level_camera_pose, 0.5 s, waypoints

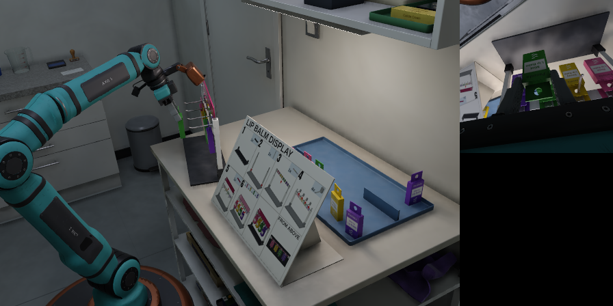R -231 594 1354, 34 94 6, -17 0 98, 45. Base. Camera 809, -4 49 87, 100 8 0
R442648588534594506483500598045 B500500500

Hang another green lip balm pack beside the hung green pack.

R443657591534594506483500599043
